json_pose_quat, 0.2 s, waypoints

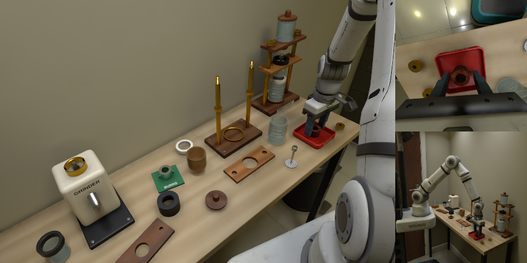R 462 -294 32, 1 0 -100, -15 99 0, 52. Camera -11 274 608, 72 -24 -65, -37 -92 -7
{"arm": {"position": [0.462, -0.294, 0.032], "rotation": [0.005, -0.075, 0.997, -0.002], "gripper": 0.052}}

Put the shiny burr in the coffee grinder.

{"arm": {"position": [0.460, -0.292, 0.101], "rotation": [0.004, -0.075, 0.997, -0.001], "gripper": 0.056}}
